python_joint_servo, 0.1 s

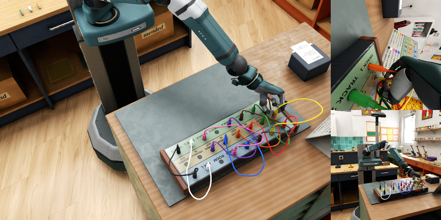R joints -36 64 71 -13 -63, 708 440 85, 75 -12 -65, 15 99 -1, 2, tips 16 34 107, 19 57 109, 7 45 62. Torso joints 706. Base. Camera 1245 -135 1147, -56 16 -81, 38 92 -7
arm.servo_j([-0.626, 1.111, 1.241, -0.231, -1.099])
arm.gripper.move(0.002)
arm.move_thumb(0.016, 0.034, 0.107)
arm.move_index(0.019, 0.057, 0.109)
arm.move_middle(0.007, 0.045, 0.062)
torso.move(0.706)
base.move(0.000, 0.000, 0.000)

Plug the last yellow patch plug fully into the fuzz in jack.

arm.servo_j([-0.628, 1.111, 1.245, -0.217, -1.072])
arm.gripper.move(0.000)
arm.move_thumb(0.019, 0.045, 0.101)
arm.move_index(0.021, 0.045, 0.102)
arm.move_middle(0.007, 0.044, 0.063)
